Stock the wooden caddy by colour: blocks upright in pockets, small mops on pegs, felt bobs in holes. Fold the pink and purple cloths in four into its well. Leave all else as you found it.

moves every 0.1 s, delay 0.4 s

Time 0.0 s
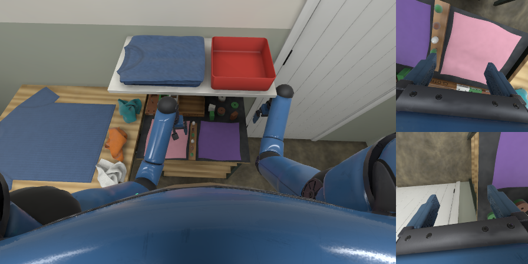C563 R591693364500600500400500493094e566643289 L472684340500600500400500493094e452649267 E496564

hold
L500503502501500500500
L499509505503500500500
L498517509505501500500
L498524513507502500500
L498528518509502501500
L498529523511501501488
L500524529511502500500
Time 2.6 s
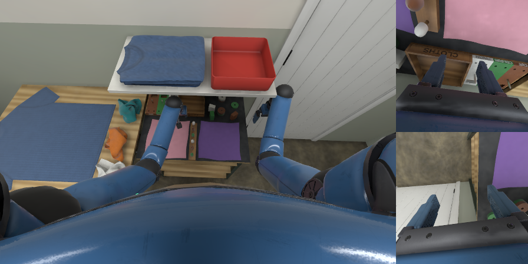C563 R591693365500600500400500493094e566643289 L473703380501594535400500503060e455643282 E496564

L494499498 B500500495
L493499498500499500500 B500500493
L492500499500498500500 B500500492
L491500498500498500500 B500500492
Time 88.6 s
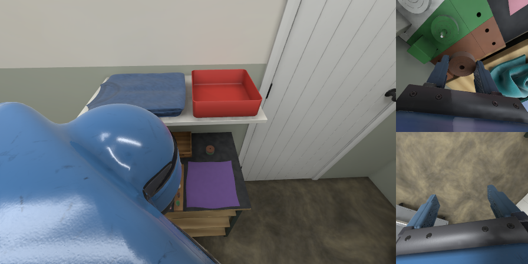C546 R660698228500600500438500578094e583648206 L406676405487598513430500429049e452637329 E552546

L500501499
L500503499
L500505499
L501505499
L500504500
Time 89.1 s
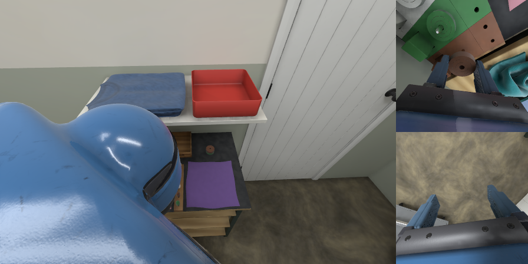C546 R659698228500600500438500578094e583648206 L405676405487598512430500429049e451636330 E552546

L500504500
L500504500
L500505500
L500505500
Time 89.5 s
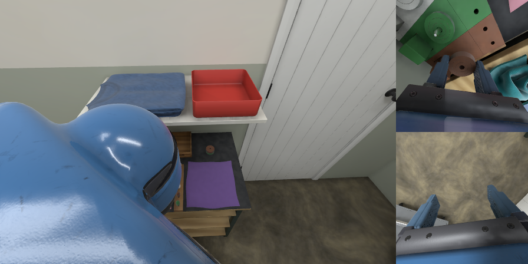C546 R659698228500600500438500578094e583648206 L405678404487598512430500429049e451637329 E552546

L500506500
L500507500
L500508500
L500509500
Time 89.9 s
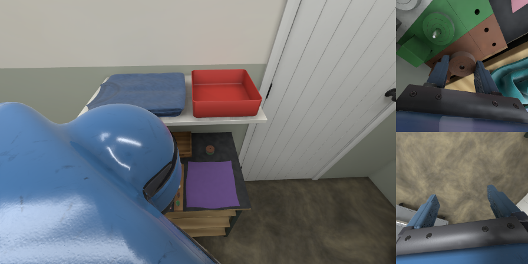C546 R659698228500600500438500578094e583648206 L405681404487598512430500429049e451637329 E552546

L500509500
L500507500
L500505500
L500503500
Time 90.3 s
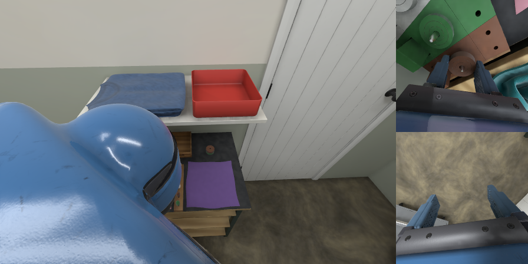C546 R659698228500600500438500578094e583648206 L405684404487598512430500429049e451637328 E552546

hold
hold
L500500499500499500514
L500500499500499500506
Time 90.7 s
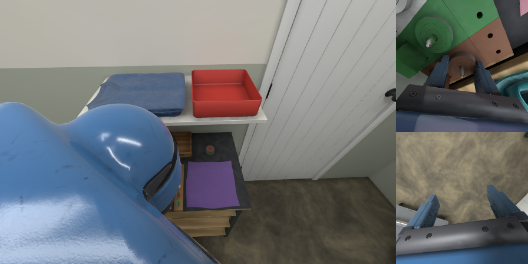C546 R659698228500600500438500578094e583648206 L405687404487598512430500429049e451638328 E552546

hold
hold
hold
hold
hold
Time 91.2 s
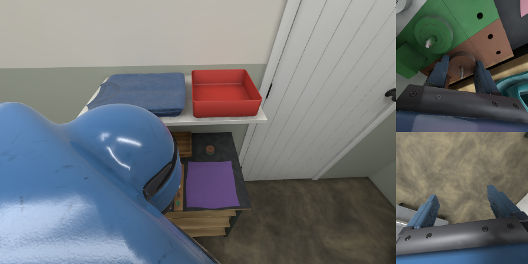C546 R659698228500600500438500578094e583648206 L405687404487598512430500428050e452638328 E552546

hold
L500490501
L500482501500501500500
L500479501
L501480500
L506482500
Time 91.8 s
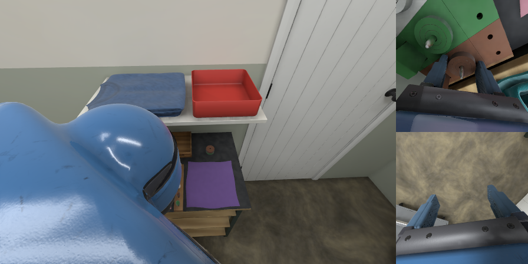C546 R659698228500600500438500578094e583648206 L405687404487598512431500428055e452638328 E552546

L514486500500501500500
L526492500500504500500
L537497500500506500503
L545500500500508500500
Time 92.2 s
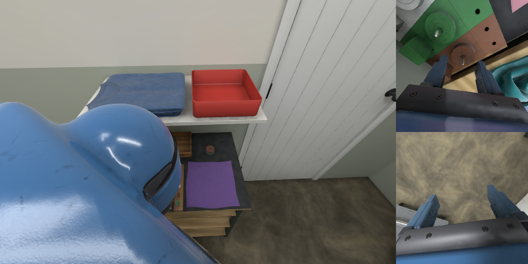C546 R659698228500600500438500578094e583648206 L406677405487598513430500429055e451637329 E552546

L549501500500509500504
L551501499500510500500
L551501499500510500500
L551501500500509500500
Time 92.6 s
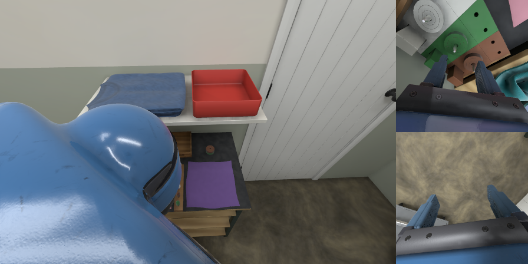C546 R660698228500600500438500578094e583648206 L421675405488598514424500435058e459641327 E552546

L551501500500509499503
L551502499499510499500
L551502499500510500500
L551503498500509500500
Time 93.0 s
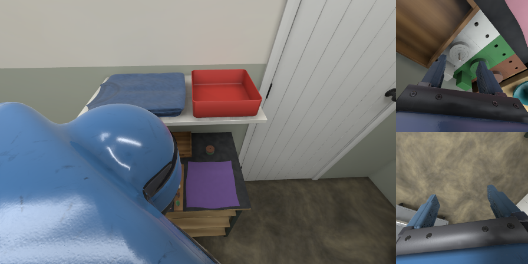C546 R659698228500600500438500578094e583648206 L441675405489598515416500445059e466644323 E552546

L551503497500508499500
L551503496500508499500
L551504495500508500500
L550504494500507500500
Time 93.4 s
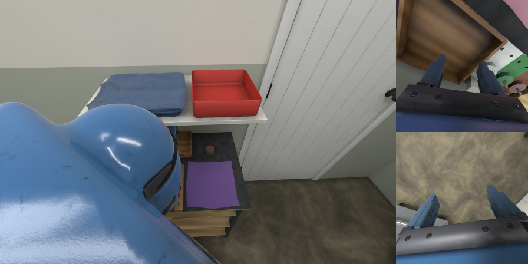C546 R659698228500600500438500578094e583648206 L463676404492598517409499458062e474647320 E552546

L550505494500507499500
L550505494500507499500
L549506493500507500500
L546505494500507500500
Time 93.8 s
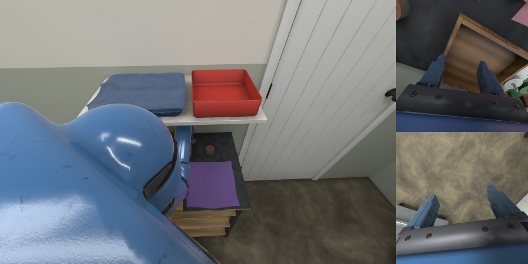C546 R659698228500600500438500578094e583648206 L486678402493598517405499469062e482648318 E552546

L541504495500506499500
L532503496500505499500
L522502497
L512501498
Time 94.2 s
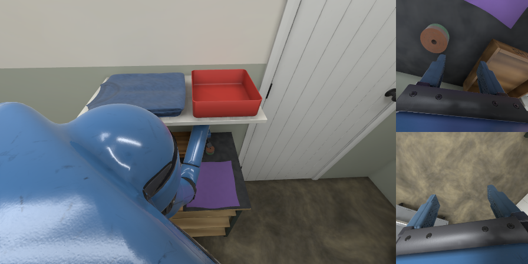C546 R659698228500600500438500578094e583648206 L508680400495598518402499479062e488648316 E552546

L503500500500501500500
L500499500
hold
hold
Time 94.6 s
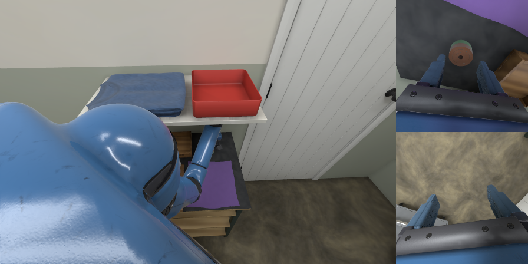C546 R659698228500600500438500578094e583648206 L520682398497598518401499485062e494647317 E552546

hold
L500502500
L500504500
L499506500
L499507500499500499500
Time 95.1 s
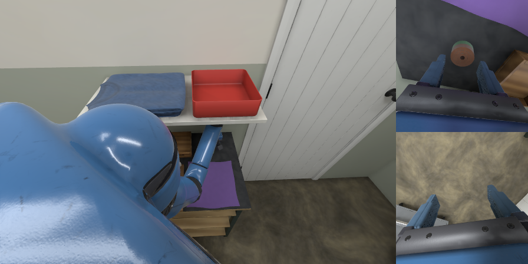C546 R659698228500600500438500578094e583648206 L521681398497598518401499486062e494647317 E552546

L500509500
L500509500
L500509500
L500508500
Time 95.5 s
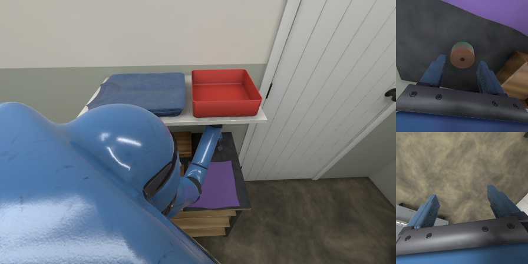C546 R659698228500600500438500578094e583648206 L520683398497598518401500486062e494647316 E552546

L500506500
L500504501
L500502500
L500500500500499500500
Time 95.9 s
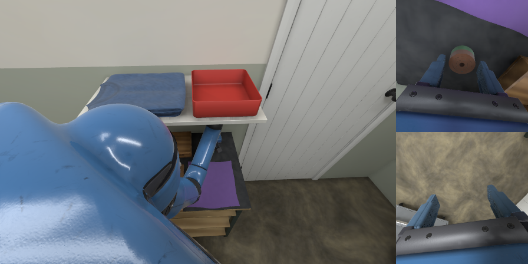C546 R659698228500600500438500578094e583648206 L520688398498598517401500486062e493648316 E552546

hold
hold
L500500500500500500496
hold
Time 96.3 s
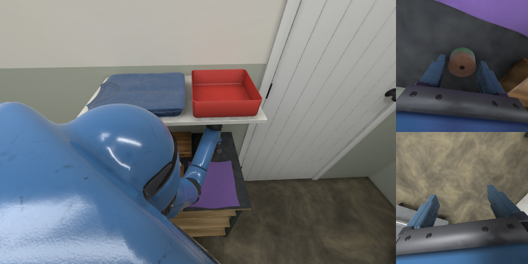C546 R659698228500600500438500578094e583648206 L521689398498598517401500486062e493648315 E552546

L500500500500500500496
hold
L500499500500500500496
hold
L500500500500500500496
L500500499500500500496
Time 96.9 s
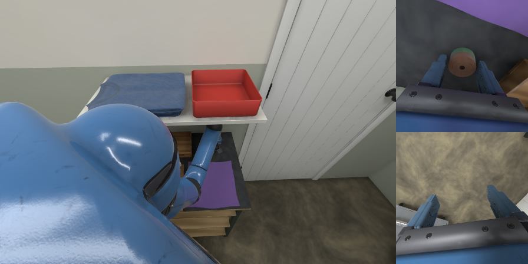C546 R659698228500600500438500578094e583648206 L521689398497598517401500485058e493648316 E552546

hold
L499500500500500500496
hold
hold
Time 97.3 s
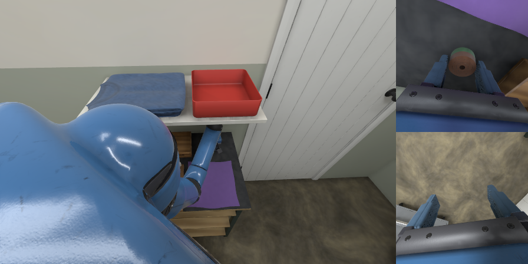C546 R659698228500600500438500578094e583648206 L521689398497598517401500485054e493648316 E552546

L500499500500500500496
hold
L500499500500500500496
L500500500
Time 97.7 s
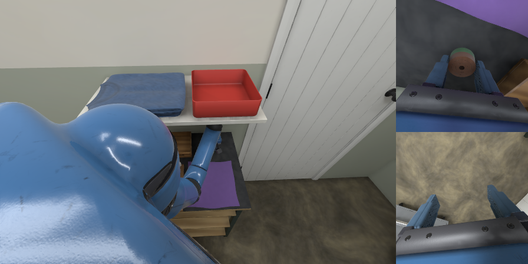C546 R659698229500600500438500578094e583648206 L520689398497598517401500485050e493648316 E552546

L500500500500500500496
hold
L500500500500500500496
L500500500500500500505
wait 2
L500493500
L499486500
L496479500
L489475501500498500500
